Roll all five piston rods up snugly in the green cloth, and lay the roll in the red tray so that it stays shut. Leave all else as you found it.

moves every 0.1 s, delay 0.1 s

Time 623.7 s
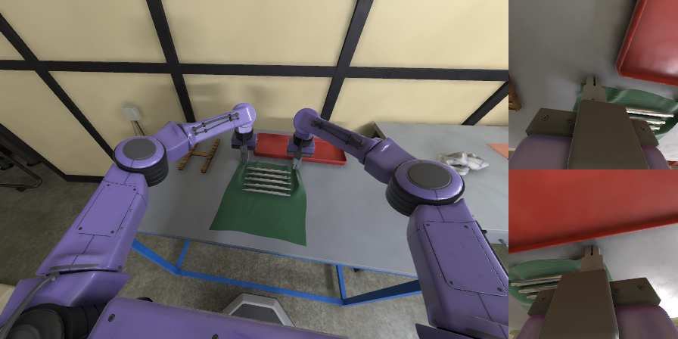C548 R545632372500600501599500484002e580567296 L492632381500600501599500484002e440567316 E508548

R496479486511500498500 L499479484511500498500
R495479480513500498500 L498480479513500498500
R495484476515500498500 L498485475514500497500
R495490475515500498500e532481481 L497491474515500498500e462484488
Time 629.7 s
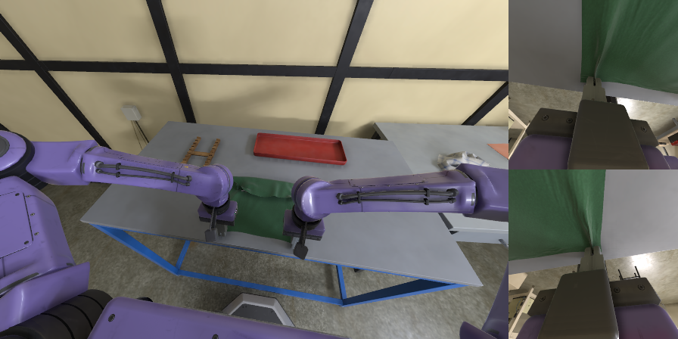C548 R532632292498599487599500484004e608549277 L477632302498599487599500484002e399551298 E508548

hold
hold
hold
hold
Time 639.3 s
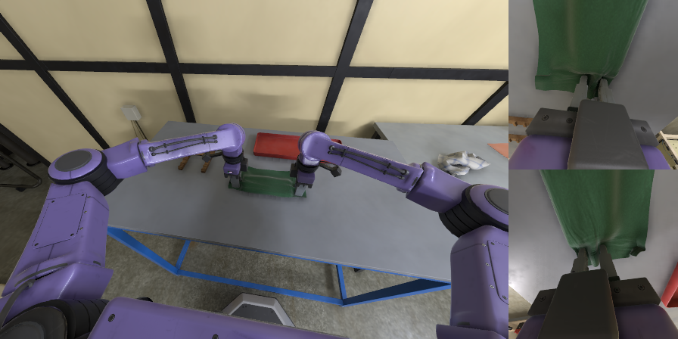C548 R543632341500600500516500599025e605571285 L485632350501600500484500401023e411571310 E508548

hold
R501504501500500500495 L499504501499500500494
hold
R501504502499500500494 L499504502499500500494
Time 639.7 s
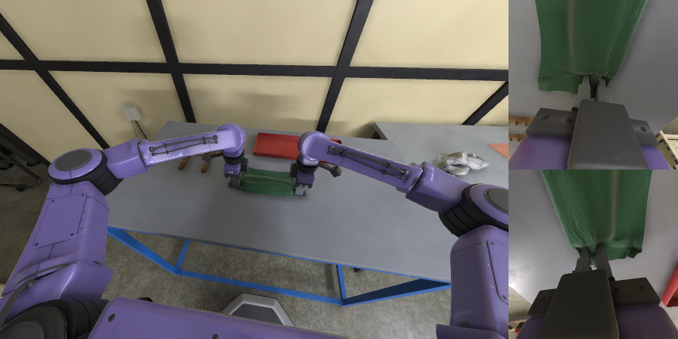C548 R543632341500600500516500599015e605571285 L485632350500600501484501401015e411571310 E508548

L499504501
R501504501499500500497 L499504501499500501495
R501504501
R501504501500500500497
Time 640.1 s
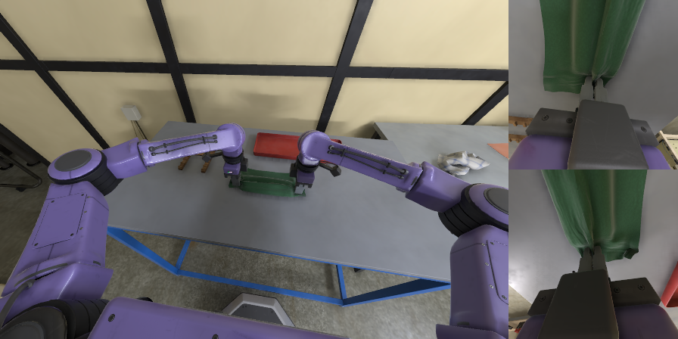C548 R543632341500600500516500599006e605571286 L485631350501600500484500401007e411571310 E508548

hold
R501504500 L499504500500500500497
hold
R501504500500501499497
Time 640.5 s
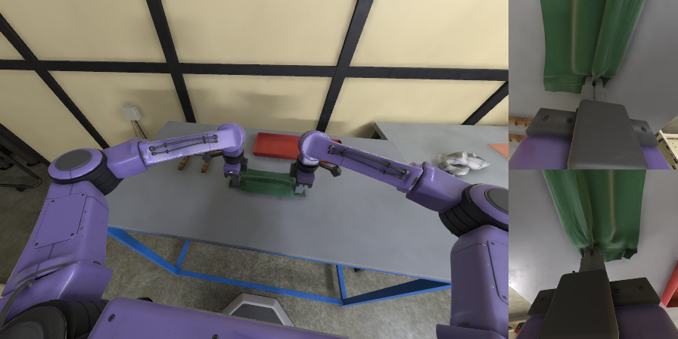C548 R543632341499600500515500599003e605571285 L485631350500600500484500401006e411571310 E508548

hold
L499504501500500501497
hold
hold
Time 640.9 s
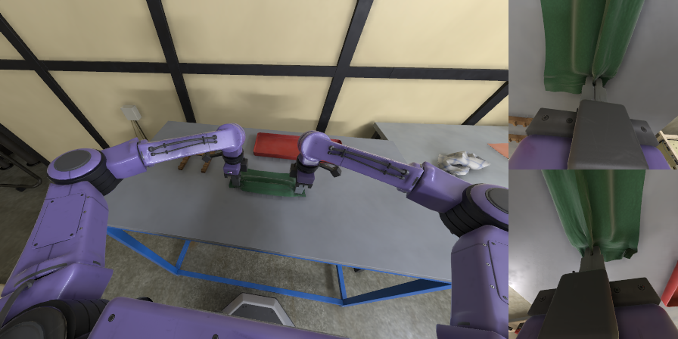C548 R543632341500600501516499599003e605571285 L485631350501600501484501401005e411571310 E508548

L499503501499492501500
L499501501499483500500
L499501501499472500500e501493500
Re500504500 L499501501500467500500
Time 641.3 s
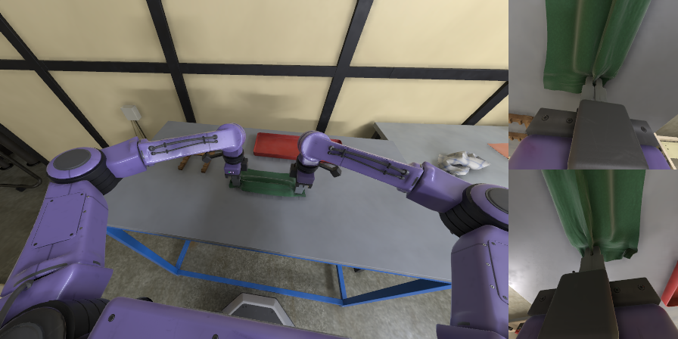C548 R543632341500600501516499599003e605571285 L485631350500600500493500400005e411570310 E508548

L499502501500482501500
L499502501500502501500
L499502501500521501500
L499502502500529500500
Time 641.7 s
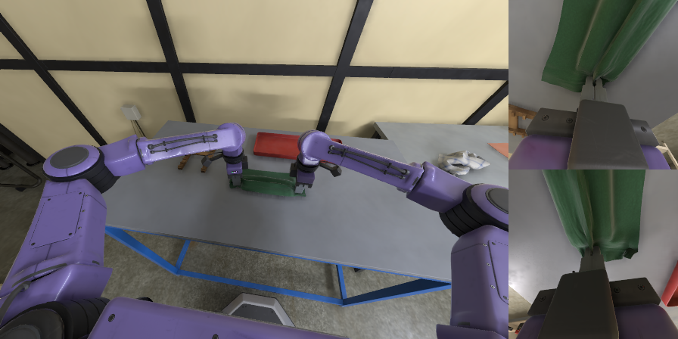C548 R542631341500600501516499599003e605571285 L485631350500600500508500400005e411568310 E508548

L499502501500524500500e500507501
hold
hold
L499502501
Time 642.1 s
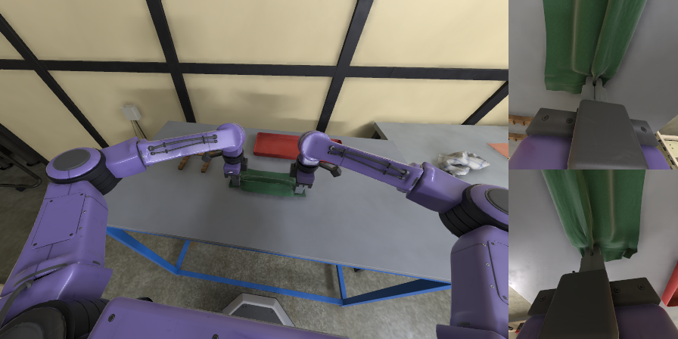C548 R543632341500600501516499599003e605571285 L485631350501600500485500401005e411570310 E508548

hold
hold
hold
L499501501500508501500
L499500501500517501500
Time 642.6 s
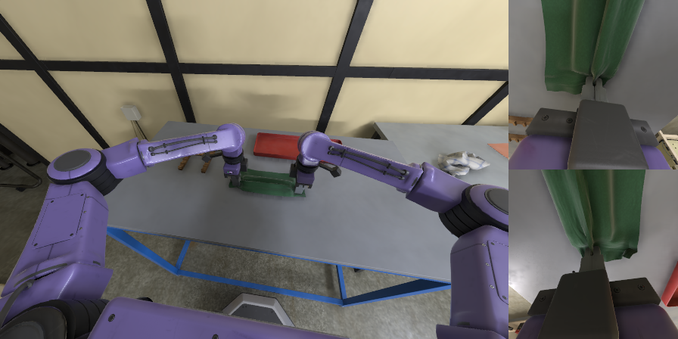C548 R542632341500600501516499599003e605571285 L485631350501600500484500401005e411571310 E508548

L499500501500532501500e499507500
L499500501500540501500
L499500501500524500500
L499501500500499500500e500500500
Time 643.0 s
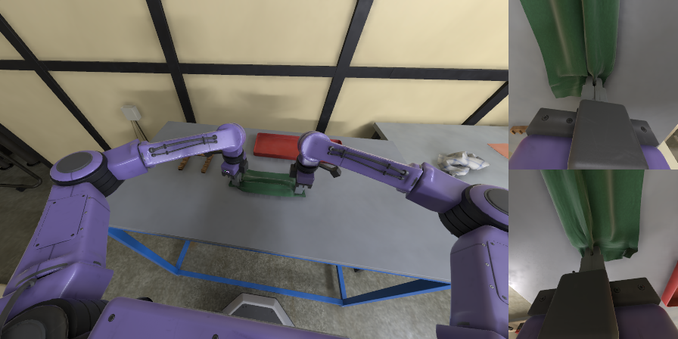C548 R542632341500600501516499599003e605571285 L485631350500600500456500410005e411572310 E508548

L499501501500476501500e501495500
L499501501499466501500
L499501501499472501500
hold
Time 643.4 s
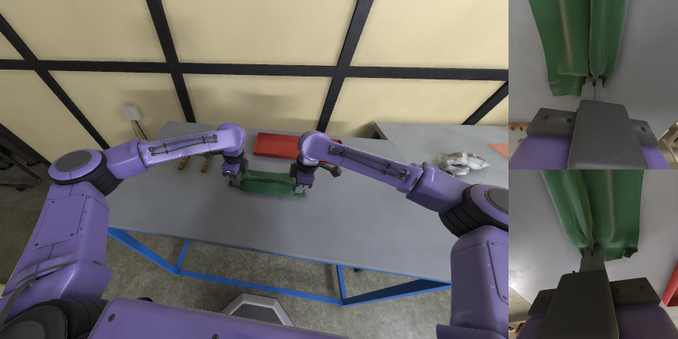C548 R543631341500600501516499599003e606571285 L485631350500600500473500404005e411571310 E508548

L499501501500492500500
hold
hold
hold
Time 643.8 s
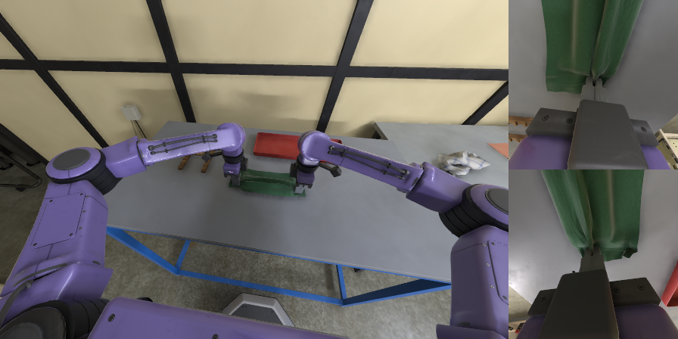C548 R543631341500600501516499599003e605571285 L485631350500600500483500401005e411570310 E508548

hold
R501500501 L500497501
R501495501 L500492502501500500500
R501488501501500500500 L500487502
R501481501 L500482502502500500500e499493499
R501477501502500500500e502491498 L500479501e499493499
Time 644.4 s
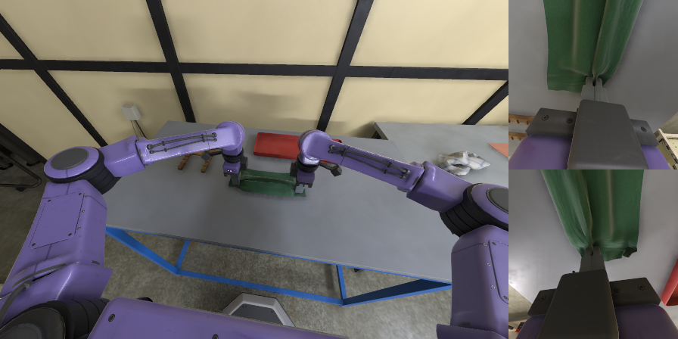C548 R543630340500600500516500599003e605570285 L485629350500600500484500401004e411569309 E508548

R501476501502500499500e500490499 L499479501502500500500
R501478501e500491499 L499481501502500500500
R501481501502500499500 L499483501
R501486500 L499487501
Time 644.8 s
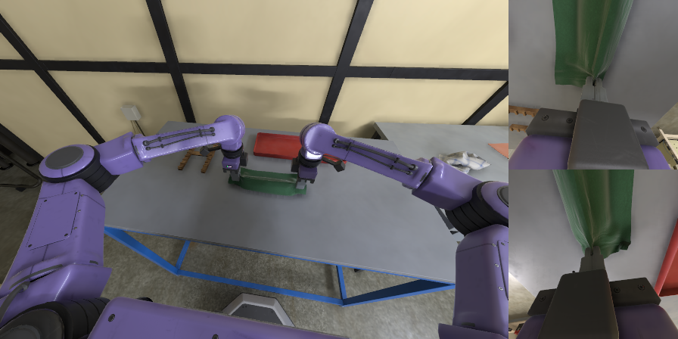C548 R543624341500600502516498599003e606568284 L485624350501600502484502401004e411567309 E508548

hold
hold
R501497500
hold
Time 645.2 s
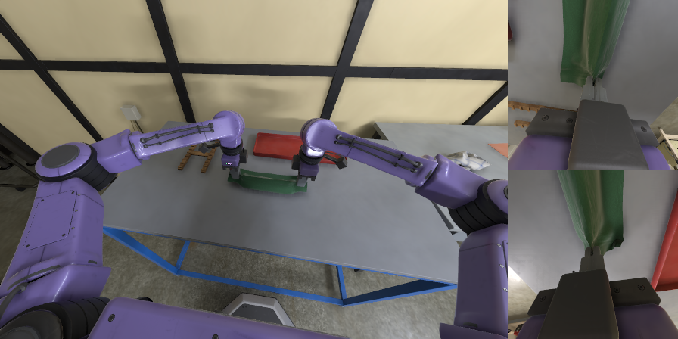C548 R543621341500600504516497599003e606567283 L485621350501600503484503401004e411566309 E508548

hold
hold
hold
hold
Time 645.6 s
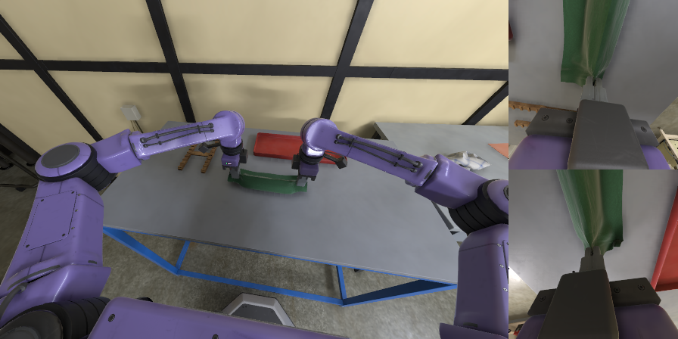C548 R543621341500600504516497599003e606567283 L485621350501600503484503401004e411566309 E508548

hold
hold
hold
hold
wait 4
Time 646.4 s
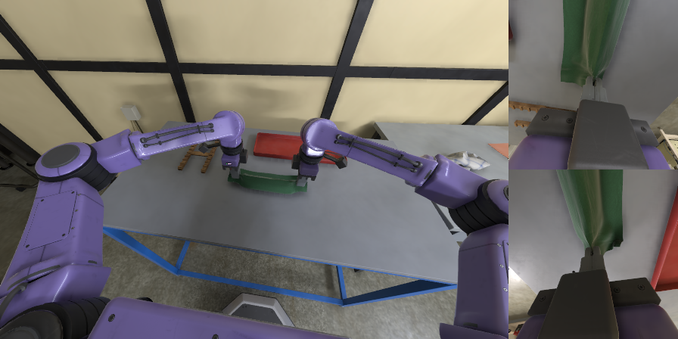C548 R543621341500600504516497599003e606567283 L485621350501600503484503401004e411566309 E508548

hold
hold
hold
hold
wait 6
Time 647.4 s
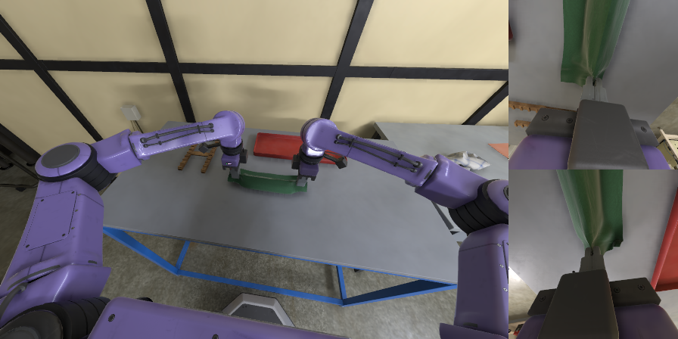C548 R543621341500600504516497599003e606567283 L485621350501600503484503401004e411566309 E508548

hold
hold
hold
hold
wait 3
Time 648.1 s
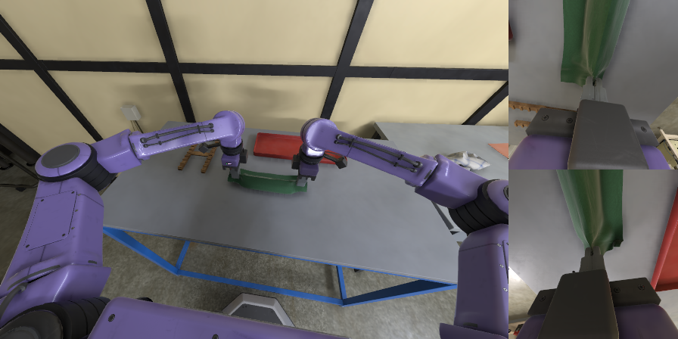C548 R543621341500600504516497599003e606567283 L485621350501600503484503401004e411566309 E508548

hold
hold
hold
hold
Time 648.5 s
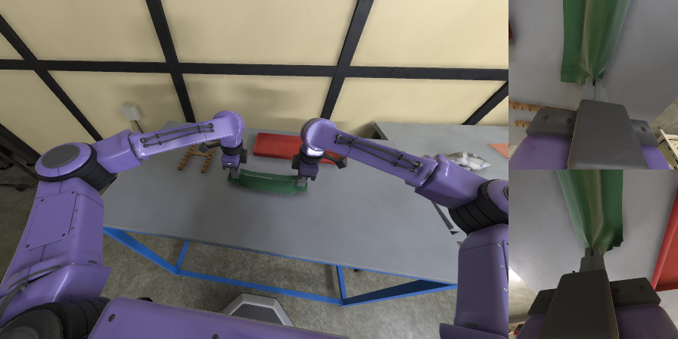C548 R543621341500600504516497599003e606567283 L485621350501600503484503401004e411566309 E508548

hold
hold
hold
hold
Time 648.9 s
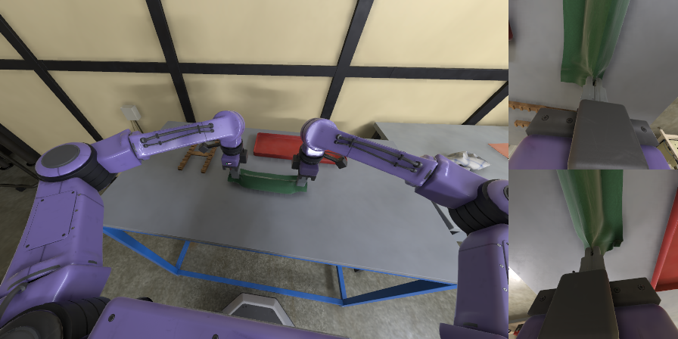C548 R543621341500600504516497599003e606567283 L485621350501600503484503401004e411566309 E508548

hold
hold
hold
hold
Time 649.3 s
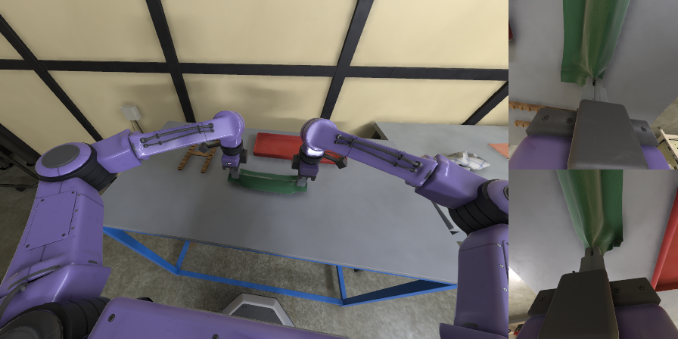C548 R543621341500600504516497599003e606567283 L485621350501600503484503401004e411566309 E508548

hold
hold
hold
hold
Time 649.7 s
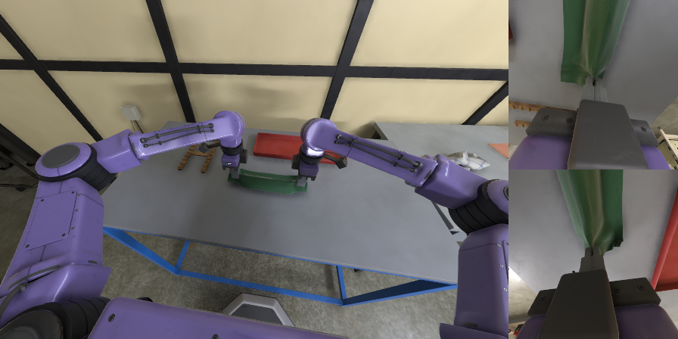C548 R543621341500600504516497599003e606567283 L485621350501600503484503401004e411566309 E508548

hold
hold
hold
hold
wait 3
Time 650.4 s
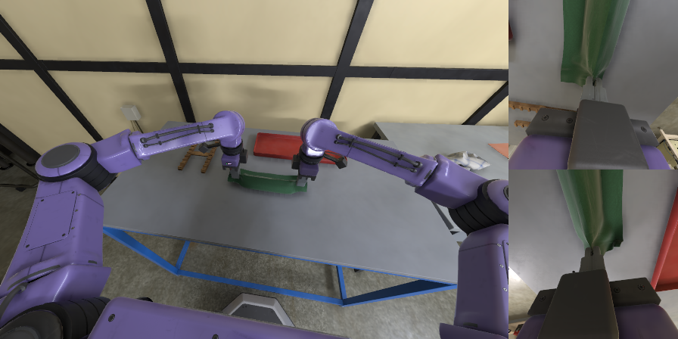C548 R543621341500600504516497599003e606567283 L485621350501600503484503401004e411566309 E508548

hold
hold
hold
hold
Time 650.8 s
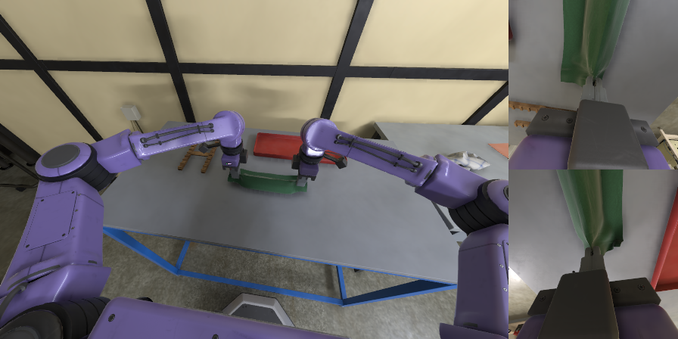C548 R543621341500600504516497599003e606567283 L485621350501600503484503401004e411566309 E508548

R501491501501500499500 L499491501502500500500
R502483503502500499500 L500484502503500500500
R502472505505500499500 L500472505505500500500
R502464507506500498500e500485497 L500464507506500499500
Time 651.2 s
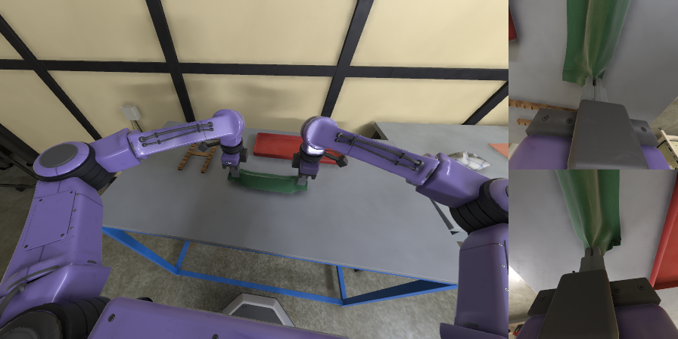C548 R543618342500600505516495599003e606565283 L485618351501600505484505401004e410564308 E508548

R502463507507500498500 L500463507507500499500
R502468506506500498500 L500468506506499500500
R502478504 L499478504
Le501497500
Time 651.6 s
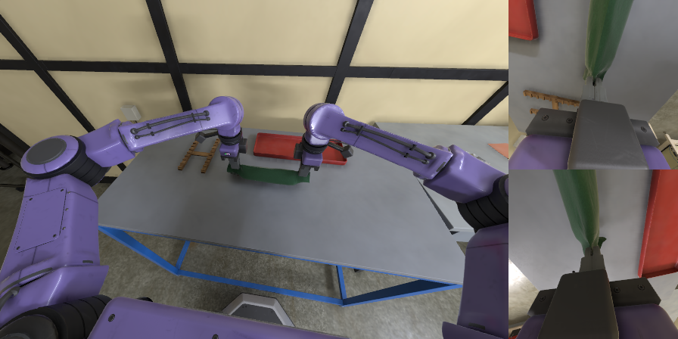C548 R543609344501599511516489598003e606561283 L485609353502599511484511402004e411560307 E508548

L499493501501500500500
hold
R501496499
hold
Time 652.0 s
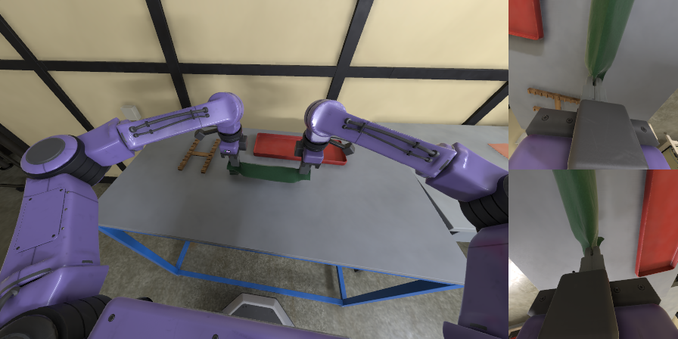C548 R543608344502599512516488598003e605561282 L486608353502599511484512402004e410561307 E508548

hold
hold
hold
hold
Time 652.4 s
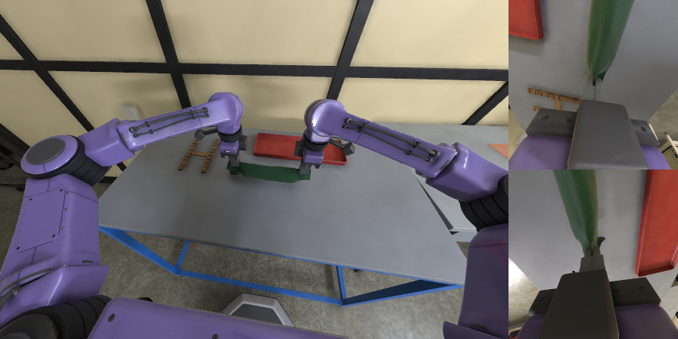C548 R543608344502599512516488598003e605561282 L486608354503599511484512402004e410561308 E508548

hold
hold
hold
hold
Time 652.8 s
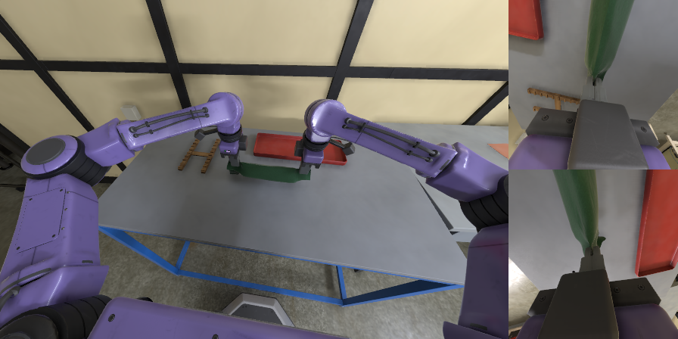C548 R543608344502599512516488598003e605561282 L486608354503599511484512402004e410561308 E508548

hold
hold
hold
R506497504501500499500 L504497503502500501500
R513497509502500499500 L510497509503500500500
